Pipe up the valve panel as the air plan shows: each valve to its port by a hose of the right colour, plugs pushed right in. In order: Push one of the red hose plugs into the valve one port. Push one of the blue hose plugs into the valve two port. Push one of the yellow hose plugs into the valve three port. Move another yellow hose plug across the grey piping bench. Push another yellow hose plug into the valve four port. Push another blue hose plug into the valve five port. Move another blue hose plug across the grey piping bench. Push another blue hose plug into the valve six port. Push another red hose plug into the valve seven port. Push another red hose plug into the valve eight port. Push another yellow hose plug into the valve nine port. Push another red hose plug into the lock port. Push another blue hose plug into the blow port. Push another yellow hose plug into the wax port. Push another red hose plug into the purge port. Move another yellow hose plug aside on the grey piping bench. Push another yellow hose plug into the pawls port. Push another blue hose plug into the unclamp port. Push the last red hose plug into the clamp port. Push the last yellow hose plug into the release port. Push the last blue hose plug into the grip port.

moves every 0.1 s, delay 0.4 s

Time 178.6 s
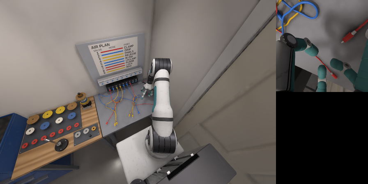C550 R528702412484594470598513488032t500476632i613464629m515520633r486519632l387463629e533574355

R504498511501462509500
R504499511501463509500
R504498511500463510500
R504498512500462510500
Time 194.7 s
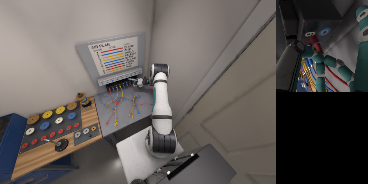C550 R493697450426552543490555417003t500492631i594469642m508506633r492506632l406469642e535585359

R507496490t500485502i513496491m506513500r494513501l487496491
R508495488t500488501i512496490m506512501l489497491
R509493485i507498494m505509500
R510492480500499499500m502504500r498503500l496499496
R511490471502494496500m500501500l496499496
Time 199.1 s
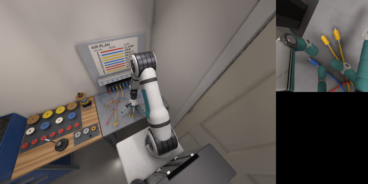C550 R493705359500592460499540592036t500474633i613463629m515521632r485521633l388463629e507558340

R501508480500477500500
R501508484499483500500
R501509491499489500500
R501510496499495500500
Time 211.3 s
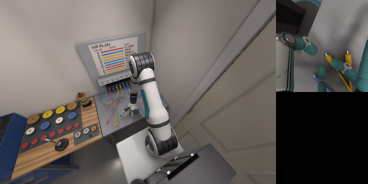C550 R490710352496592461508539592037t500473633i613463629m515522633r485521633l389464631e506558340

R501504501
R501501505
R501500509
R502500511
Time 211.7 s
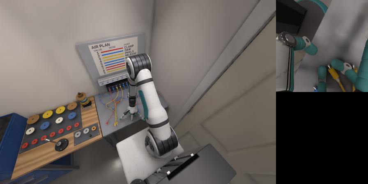C550 R489715348498592460505540592037t500473633i613463629m515522633r485521633l389464631e503561342

R502500512r499501500
R501500511
R501500511r499502500
R501500512
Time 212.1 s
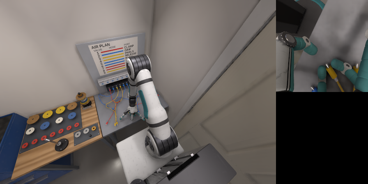C550 R489716350497592460505540592037t500473633i613463629m515521633r485521633l389464631e503562343

R501500510m501501500
R501500506
R501501501
hold
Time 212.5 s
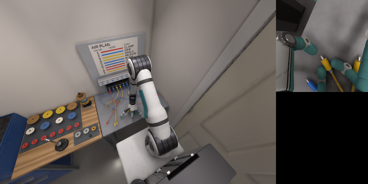C550 R489716356497592461505540592037t500473632i613463629m515521633r484521632l389464631e504564345

R501501499
hold
Rr500502501
Rt500502500m499500501r501501501
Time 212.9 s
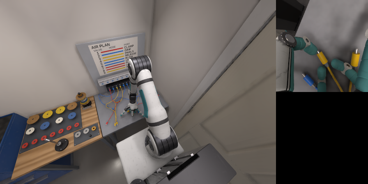C550 R489716358497592461505539592037t500473632i613463629m516521632r484521632l389464631e504565345

Rt500505500m497497500r503497500
Rt500508500m495494500r505494500
Rt500510500m493492500r507492500
Rt500511500m493491500r507491500
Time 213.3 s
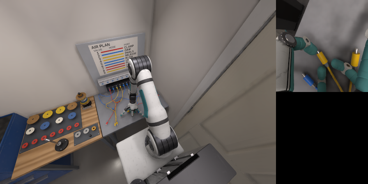C550 R489716358498592461505539592037t500473632i613463629m516521632r484521632l389464631e505565345

Rt500501499i499500501m499499499r501499499l499500499
Rt500500498i495502505m499499498r501499498l502501502
Ri494502505m499500497l505502504
Rt500503499i494502505m497497499r503497499l506502505
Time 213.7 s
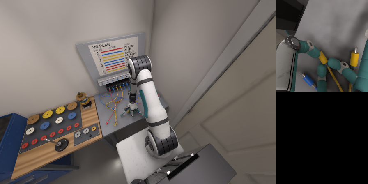C550 R489716358498592461505539592017t500485633i613463629m511513633r489513633l389464631e505565345

R501500500i494502505m497497499l505502504
Ri494502505l506502505
R501500499i494502505l506502504
R501501499i497501502l504501503
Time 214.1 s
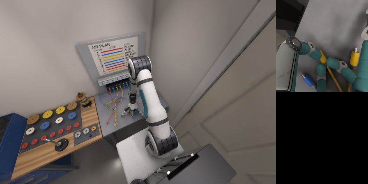C550 R489716358497592460505540592016t500485631i607465634m511512632r489512632l394466635e505565345

Rl501500501
Ri501500499l502500501
Rl500500499
Rl498500499
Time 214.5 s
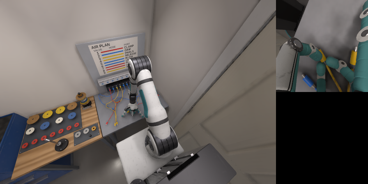C550 R489717358497592461505540592013t500487630i602467639m511511632r490511632l400468640e504565345

R500497499
R500494499
R501491499
R502488499
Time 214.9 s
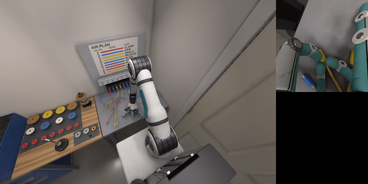C550 R489717358497592461505539592012t500487630i598468641m511511632r490510632l403469642e504565345

R501485500l499499499
R501483499
R501481499
R501482500
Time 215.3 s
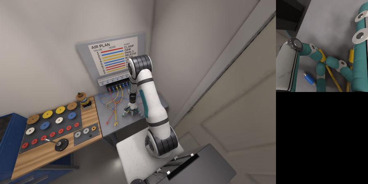C550 R489714358497592461505540592012t500487630i598468641m511511632r490510632l399468640e505564344

R501489500
hold
hold
R503497504500503500500t500501500m496499498r503499498
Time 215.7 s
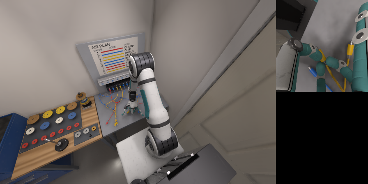C550 R489706358497592461505539592012t500487630i598468641m511511632r490510632l401468640e507557339

R506494510501508500500t500502499i503499498m496498497r504499497
R510491518502515501500l499500499
R512489523502521502500i502499498
R513489527501527502500
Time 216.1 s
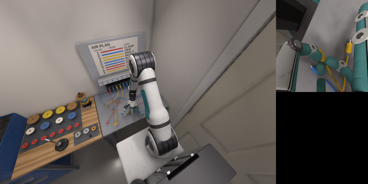C550 R489705358497592460505540592012t500487630i598468641m511511632r490510632l401468641e507557339

R513489528500530502500r504499498
R512490527499532503500i502499498
R511491527498533503500
R511493527497533504500
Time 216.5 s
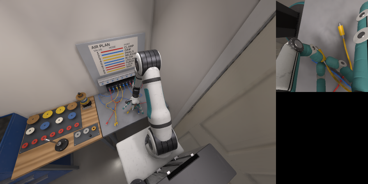C550 R493701367486593465529538588011t500489630i598468641m511510632r490510631l403469642e513555339

R510494526496532504500
R509495525494532505500
R509496525494533506500
R508497525493532506500
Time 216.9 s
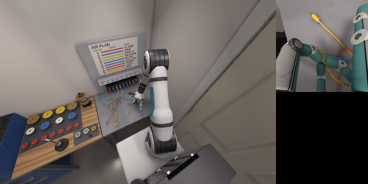C550 R498697380467591475566542562011t500489629i595469643m510510632r490510631l404469643e522555340

R507498525492532507500
R507499526491531507500
R507500526491531508500
R506501526491531509500
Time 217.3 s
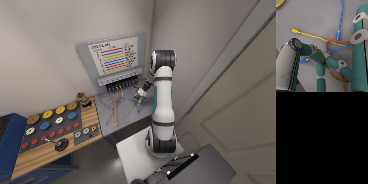C550 R501695394448585489584553513010t500489629i595469643m510510632r490510631l404469643e531557343

R506501527490530510500
R506502528490529511500
R505503529490528511500
R504503530490527511500
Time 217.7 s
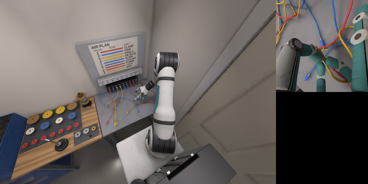C550 R504695406436577506571561466010t500489629i595469643m510510631r490510631l404469643e537562346

R504504532491526512500m496499498
R503505535492524512500
R501505536493521512500
R496504535496517510500
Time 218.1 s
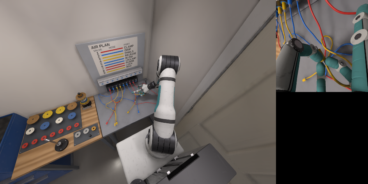C550 R506696420430568523537562431010t500489629i595469643m510510631r490510631l404469643e541568350

R492502533498512508500
R490500528500507505500
R491499522501503502500
R493499514
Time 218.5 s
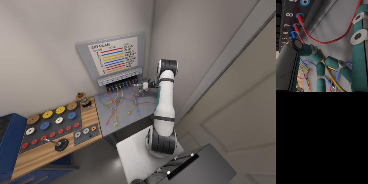C550 R507698437429558539502557418010t500489629i595469643m510510631r490510631l404469643e542578355

R495499508r503499498
hold
R499499500
Rt500501500m496498498r504498499
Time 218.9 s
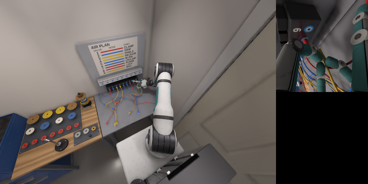C550 R504699447429555544494557418010t500489629i595469643m510510631r490510631l404469643e540583358

R500499499
Rr504498498
Rt500502500m495497498r505499498
hold
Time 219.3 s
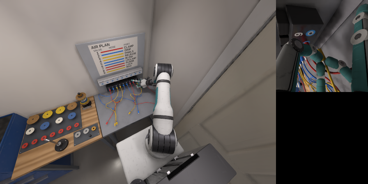C550 R503699449429555544494557418010t500489629i595469643m510510632r490509631l404469643e539584359

R500499498m495497497r505498498
Rt500502499
hold
Rr505498497
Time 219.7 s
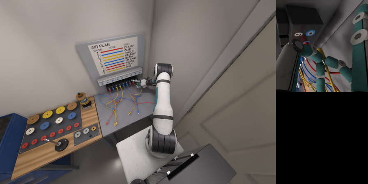C550 R503699449429555544494557418008t500490630i595469643m510509632r490509632l404469643e539584359

Rt500501500m494497496
hold
hold
Rm494496496
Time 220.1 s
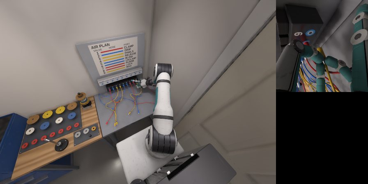C550 R503699449429555544494557418007t500492629i595469643m510509633r490508632l404469643e539584359

hold
hold
Rr506498497
Rt500501500
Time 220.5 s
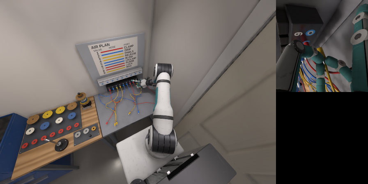C550 R503699449429555544494557418007t500492629i595469643m510509633r490508632l404469643e539584359

hold
hold
R499496503501500501500
R499495507501499502500
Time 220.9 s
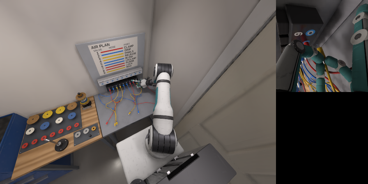C550 R503699449429555544494557418007t500492629i595469643m510509633r490508632l404469643e539584359

R499496508501498503500
R498497507500498503500
R497497507
R497498506
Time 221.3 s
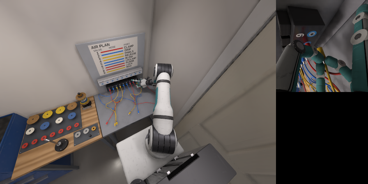C550 R503698451428554544493558419007t500492629i595469643m510509633r490508633l404469643e539585359

R497499506501500500500
R497499505
R498498503
R500497502t500501500
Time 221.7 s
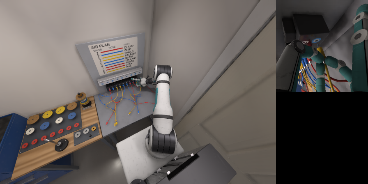C550 R502697454426552542493557418007t500492629i595469643m510509633r490508633l404469643e539588360

R500497503
R500498503
Rr506497497
hold
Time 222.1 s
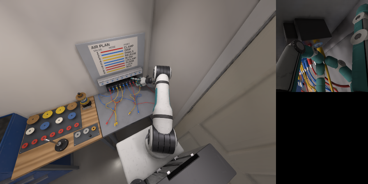C550 R501697456426552543494558419007t500492629i595469643m510509633r490508633l404469643e539589361

R499498501
Rr506497496
hold
Rt500502499m493494495r507496495
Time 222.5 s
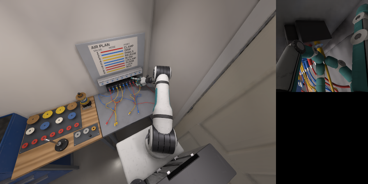C550 R501697457426552543494558419007t500493629i595469643m510510633r490508633l404469643e539590361

Rt500504498m492493494r508495494
R499498502t500504497m492493493
R498498503m492492493r508494493
R497498505
